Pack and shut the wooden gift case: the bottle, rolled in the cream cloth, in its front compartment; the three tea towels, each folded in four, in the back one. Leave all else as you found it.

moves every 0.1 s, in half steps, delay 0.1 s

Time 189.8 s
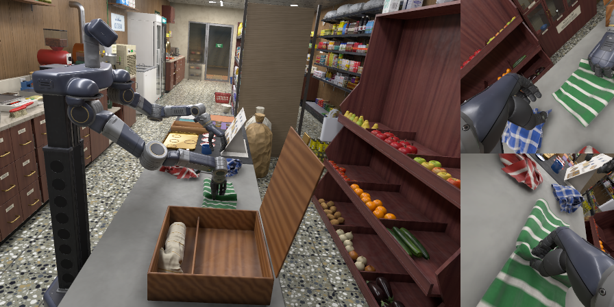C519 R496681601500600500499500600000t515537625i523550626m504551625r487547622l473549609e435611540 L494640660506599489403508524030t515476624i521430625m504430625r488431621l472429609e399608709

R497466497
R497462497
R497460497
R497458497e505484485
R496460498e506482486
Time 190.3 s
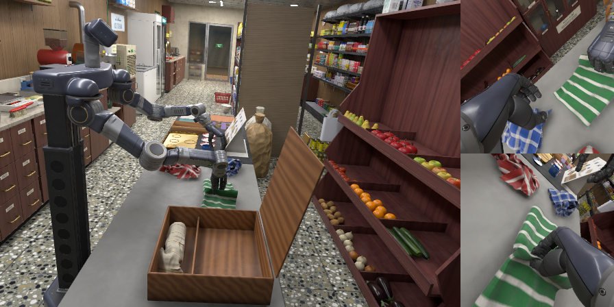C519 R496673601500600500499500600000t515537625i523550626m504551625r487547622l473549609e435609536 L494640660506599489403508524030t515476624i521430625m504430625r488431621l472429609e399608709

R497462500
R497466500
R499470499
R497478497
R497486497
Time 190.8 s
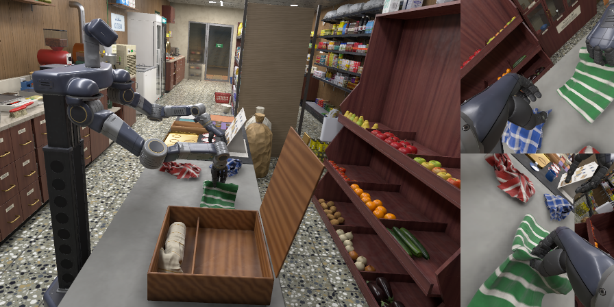C519 R496663601500600500499500600000t515537625i523550626m504551625r487547622l473549609e436606533 L494640660506599489403508524030t515476624i521430625m504430625r488431621l472429609e399608709

hold
hold
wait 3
R497500500
hold
hold
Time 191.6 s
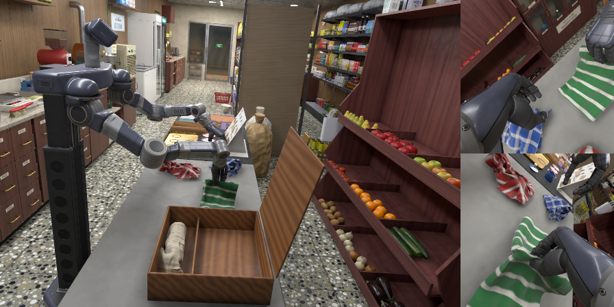C519 R496662601500600500499500600000t515537625i523550626m504551625r487547622l473549609e436605533 L494640660506599489403508524030t515476624i521430625m504430625r488431621l472429609e399608709

hold
R496488498
R496478498
R499472499
R499468499
R497464497
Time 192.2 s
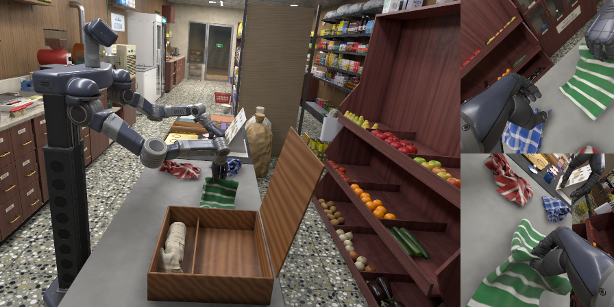C519 R496658602500600500499500600000t515537625i523550626m504551625r487547622l473549609e437604532 L494640660506599489403508524030t515476624i521430625m504430625r488431621l472429609e399608709

R496460498
R496456498
R497454497e507476493
R499452499e509472495
R497450500
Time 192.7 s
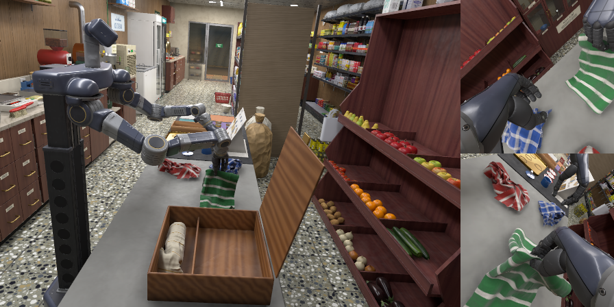C519 R496648601500600500499500600000t515537625i523550626m504551625r487547622l473549609e438600530 L494640660506599489403508524030t515476624i521430625m504430625r488431621l472429609e399608709

R497446500
R497446497
R497444497
R497444497
R497444500
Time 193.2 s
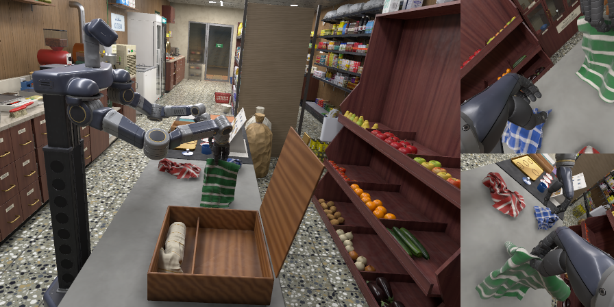C519 R496632601500600500499500600000t515537625i523550626m504551625r487547622l473549609e440593528 L494640660506599489403508524030t515476624i521430625m504430625r488431621l472429609e399608709

R497444500e508468503
R497444500e508466503
R497446497e507470505
R497446497e505472506
R497448497e505470506
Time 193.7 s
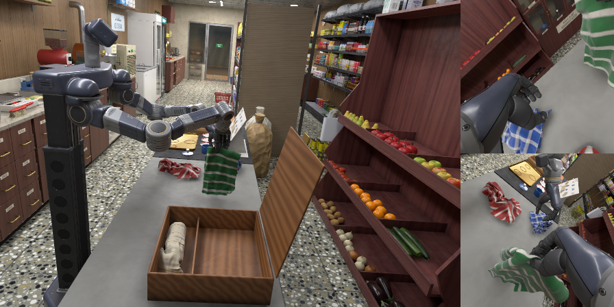C519 R496619602500600500499500600000t515537625i523550626m504551625r487547622l473549609e442586529 L494640660506599489403508524030t515476624i521430625m504430625r488431621l472429609e399608709

R499452499
R497454500
R496456498
R497458497
R497462497
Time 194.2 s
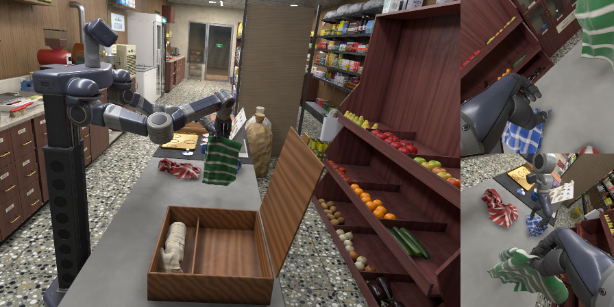C519 R496605601500600500499500600000t515537625i523550626m504551625r487547622l473549609e443578530 L494640660506599489403508524030t515476624i521430625m504430625r488431621l472429609e399608709

R496468498
R497472497
R499476499
R497486500
R496494498
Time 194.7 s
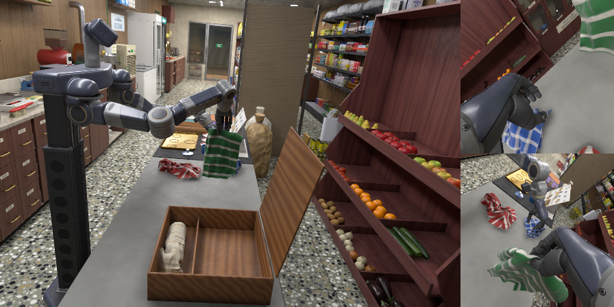C519 R496597602500600500499500600000t515537625i523550626m504551625r487547622l473549609e444574532 L494640660506599489403508524030t515476624i521430625m504430625r488431621l472429609e399608709

hold
hold
hold
hold
hold
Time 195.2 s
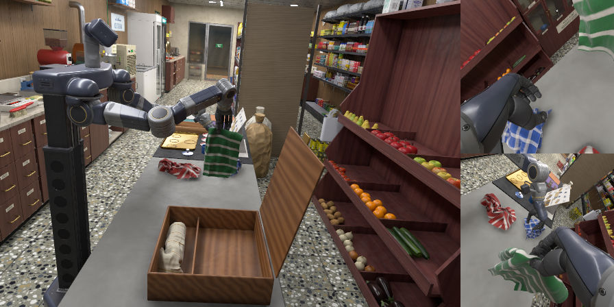C519 R496597601500600500499500600000t515537625i523550626m504551625r487547622l473549609e444574532 L494640660506599489403508524030t515476624i521430625m504430625r488431621l472429609e399608709

hold
hold
R497516497
R497536497
R497552497e496526490
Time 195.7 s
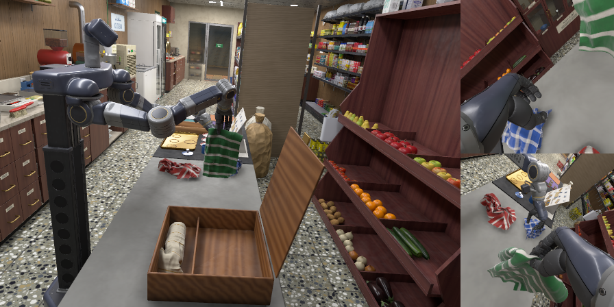C519 R496599602500600500499500600000t515537625i523550626m504551625r487547622l473549609e444575531 L494640660506599489403508524030t515476624i521430625m504430625r488431621l472429609e399608709

R499560499
R497564497
R496564498
R496554498
R496542498
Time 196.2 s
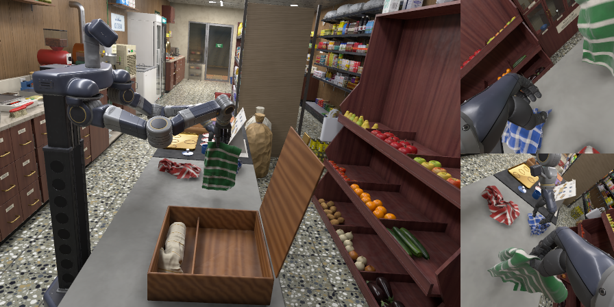C519 R496617602499600500499500600000t515537625i523550626m504551625r487547622l473549609e442586529 L494640660506599489403508524030t515476624i521430625m504430625r488431621l472429609e399608709

R499524499
hold
hold
hold
B500499500
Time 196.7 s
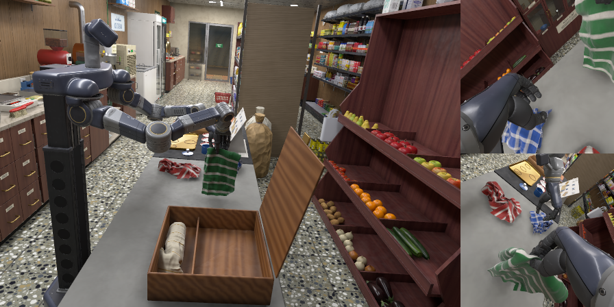C519 R496621602500600500499500600000t515537625i523550626m504551625r487547622l473549609e442588529 L494640660506599489403508524030t515476624i521430625m504430625r488431621l472429609e399608709

B501493500
B503482500
R498498491501500499500 L499498493501500499500 B506470500
L499496487 B508459499
B509450499
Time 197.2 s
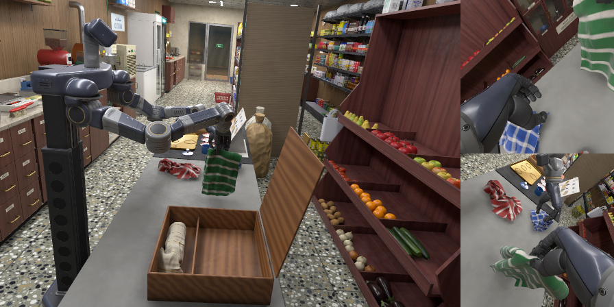C519 R498621593500600500499500600000t515537625i523550626m504551625r487547622l473549609e444588516 L496640651506599489403509524030t515476624i521430625m504430625r488431621l472429609e402608697

B510443499
B511439499
B511437499
B511438499
B511440499
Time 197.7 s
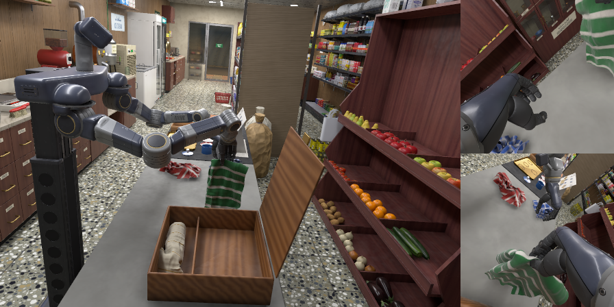C519 R504621559500600500499500600000t515537625i523550626m504551625r487547622l473549609e450588483 L502640617506599490404509525030t515476624i521430625m504430625r488431621l472429609e408608664

B510445499
B509452500
B507461500
B505472499
B503483499
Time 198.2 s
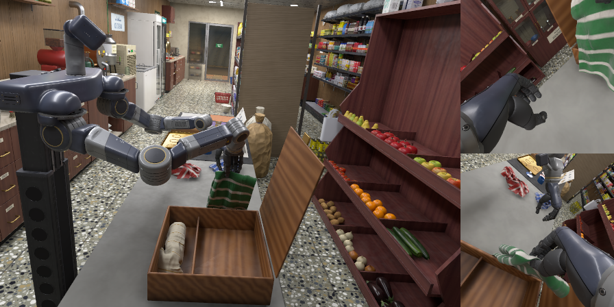C519 R509621532500600501500499600000t515537625i523550626m504551626r487547622l473549609e454588459 L508640590506599490404508525030t515476624i521430625m504430625r488431621l472429609e412608640

hold
hold
hold
hold
hold
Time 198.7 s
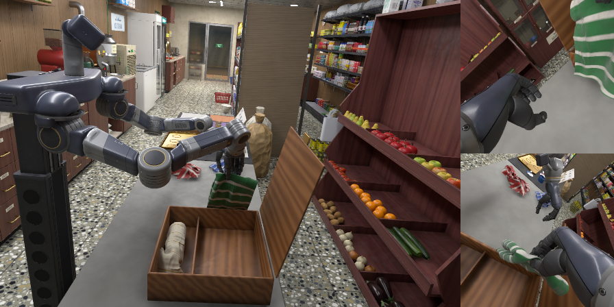C519 R509621530500600500500500600000t515537625i523550626m504551626r487547622l473549609e454588457 L508640588506599490404509525030t515476624i521430625m504430625r488431621l472429609e413608638

hold
hold
hold
hold
hold
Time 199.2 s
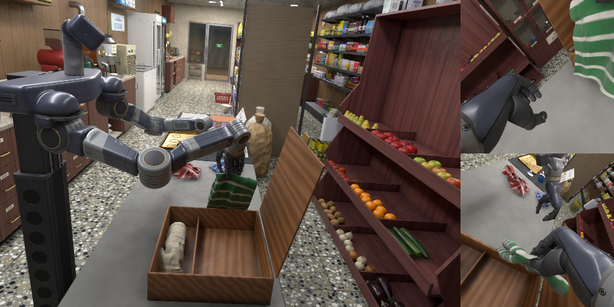C519 R510621530500600500500500600000t515537625i523550626m504551626r487547622l473549609e454588457 L508640588506599490404509525030t515476624i521430625m504430625r488431621l472429609e413608638

hold
hold
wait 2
R498504491
R497510484501500499500
R495516480
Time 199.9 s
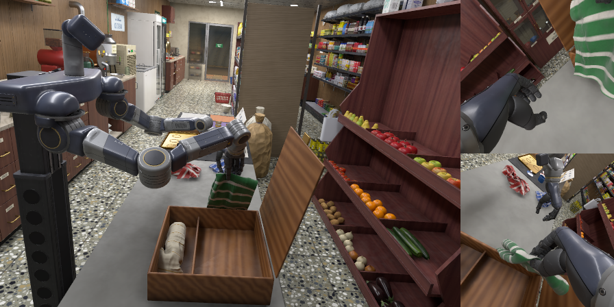C519 R510622529500600500500500600000t515537625i523550626m504551626r487547622l473549609e454589456 L508640588506599490404509525030t515476624i521430625m504430625r488431621l472429609e413608638

R496516477503500497500
R496520474
R497522473501500499500
R497524470501500499500
R496524469503500497500
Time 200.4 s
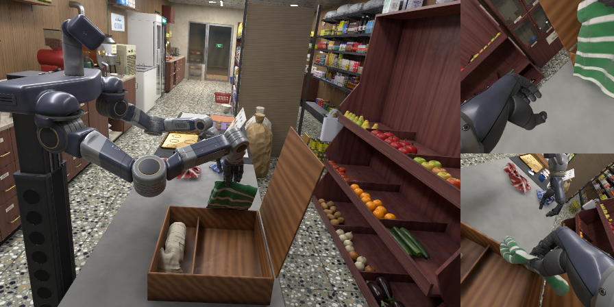C519 R509628523502600502500498600000t515537625i523550626m504551626r487547622l473549609e451594451 L508640588506599490404509525030t515476624i521430625m504430625r488431621l472429609e413608638

R495526467
R495528467503500497500
R495530464503498495500
R496532463e483518478
R495532461503500497500e483516478
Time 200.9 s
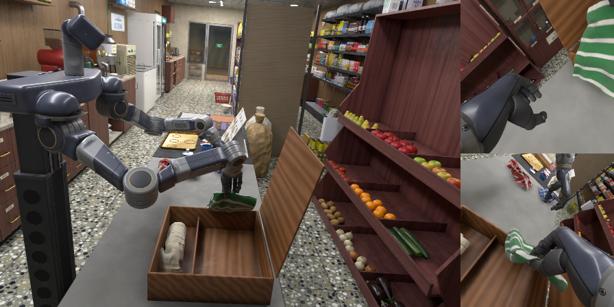C519 R509635515505600504499496600000t515537624i523550626m504551626r487547622l473549609e447600445 L508640588506599490404509525030t515476624i521430625m504430625r488431621l472429609e413608638

R497532460503500497500
R495532459504500496500
R497532457
R495532456504500496500
R497532454504500496500
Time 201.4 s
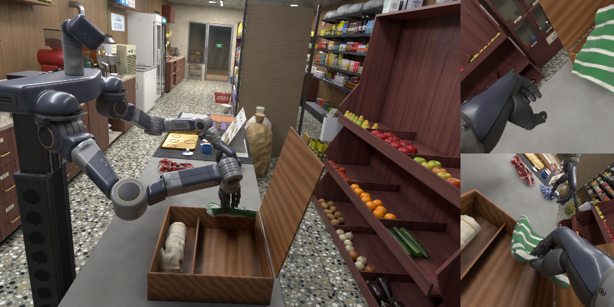C519 R509645503508599508499492600000t515537625i523550626m504551626r487547622l473549609e440607438 L508640588506599490404509525030t515476624i521430625m504430625r488431621l472429609e413608638

R496530453504502496500
R496530453503502495500
R496530453503500495500
R496530453503500497500e482510486
R495530456504500496500e485508486
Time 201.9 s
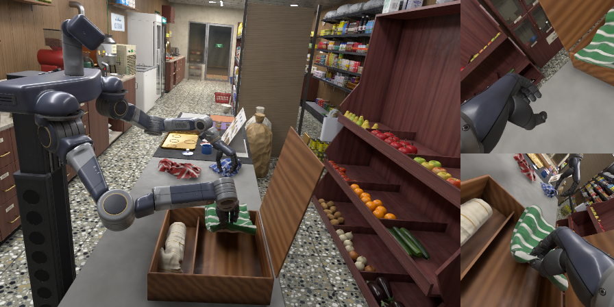C519 R508653491512599512499488599000t515537624i523550626m504551626r487547622l473549609e433612434 L508640588506599490404509525030t515476624i521430625m504430625r488431621l472429609e413608638

R495530456504500496500
R495528456504500496500
R497528457504500496500
R497528457504502496500
R494526460506502497500
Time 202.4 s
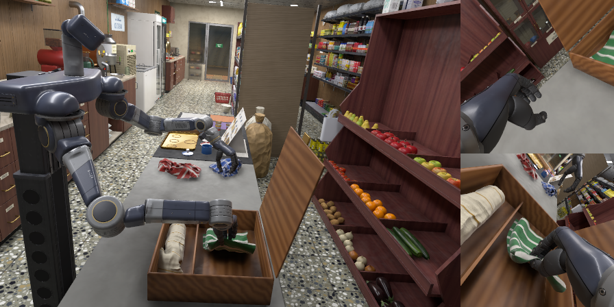C519 R508661480515598516498484599000t515537624i523550626m504551626r487547622l473549609e429615432 L508640588506599490404509525030t515476624i521430625m504430625r488431621l472429609e413608638

R495526461
R496526463503500497500
R498524467
R498522467
R497522470500500500500
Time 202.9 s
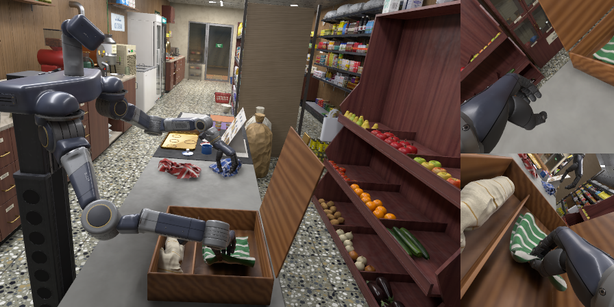C519 R507669469517597519499481598000t515537624i523550626m504551626r487547622l473549609e427617432 L508640588506599490404509525030t515476624i521430625m504430625r488431621l472429609e413608638

R497520473
R497518476
R498516477501500499500
R498514480
R498510483
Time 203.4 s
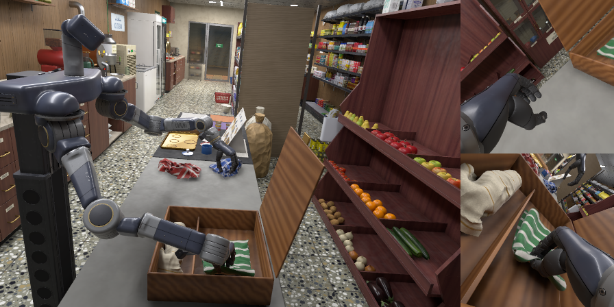C519 R507675462518596520499480598000t515537624i523550626m504551626r487547622l473549609e428617433 L508640588506599490404509525030t515476624i521430625m504430625r488431621l472429609e413608638

R498504491500500500500
R497500497
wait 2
Rt503529487m501492496
Rt502520492i497491496m500498498r500505500l498505501
Rt501502498i499506500m500509499r500510500l498511501
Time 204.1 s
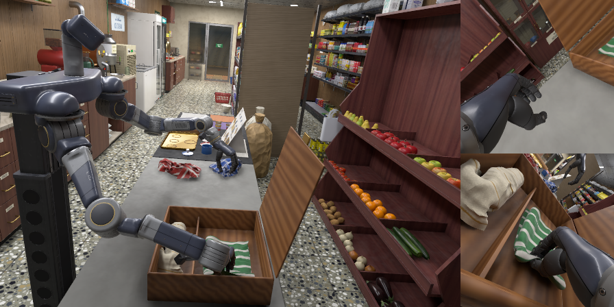C519 R507676460518596520499480598000t515537624i523550626m504552626r487548622l472550609e428616433 L508640588506599490404509525030t515476624i521430625m504430625r488431621l472429609e413608638

Rt500490500i499516501m500516500r499519500l499518501
Rt501486501i499518500m500514500r500513500l500513500
R497500500t500487501i499514499m500509500r501509499
Rt500495500i499505499m500503500r501505500l501506499
R497498500
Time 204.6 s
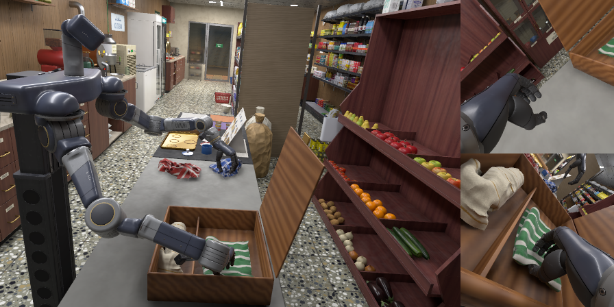C519 R507676460518596520499480598029t515525624i521569625m504568625r488567621l472568609e428616433 L508640588506599490404509525030t515476624i521430625m504430625r488431621l472429609e413608638

Ri500499500l501503500
R499498499
R497498497
R497498497
R497498497
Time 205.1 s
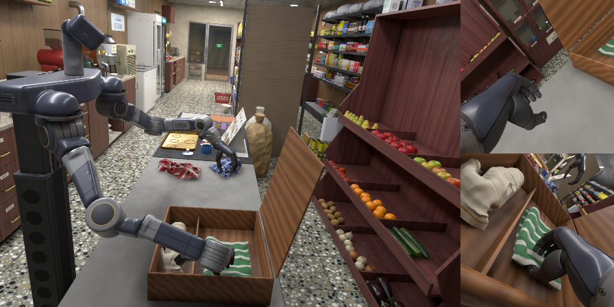C519 R507676460518596520499480598029t515525624i521568625m504568625r488569622l473571609e429616433 L508640588506599490404509525030t515476624i521430625m504430625r488431621l472429609e413608638

R497498497
R497498497
R499500496
R499500496
R497498497
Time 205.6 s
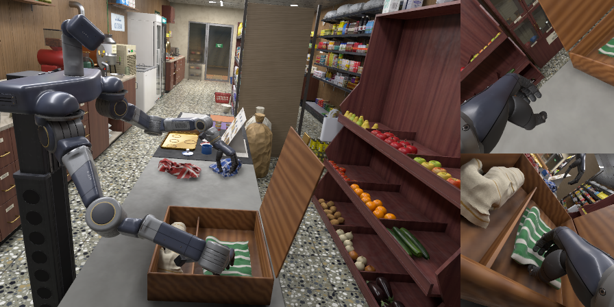C519 R507676459518596520499479598029t515525624i521568625m504568625r488569622l473571609e429616433 L508640588506599490404509525030t515476624i521430625m504430625r488431621l472429609e413608638

hold
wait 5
R497498503
hold
hold
hold
